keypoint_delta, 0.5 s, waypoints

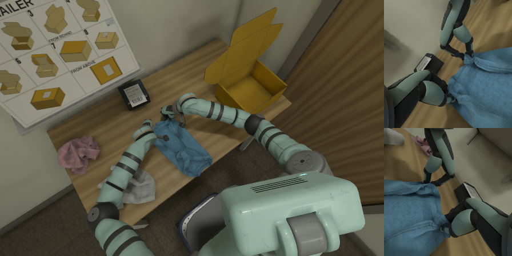R -90 861 449, -2 100 1, -94 -3 34, 0, tips 11 31 105, 18 41 105, 3 42 106. L -166 863 381, -1 100 3, 24 3 -97, 0, tips 13 -34 105, 19 -43 106, 3 -39 106. Base. Camera 897, 3 91 42, 100 -3 0

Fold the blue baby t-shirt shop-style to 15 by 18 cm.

R521470484488501502488499502t508540475i495472482m502486491 L516465480498501510498499510t506460473i495528483m502515490 B500500500
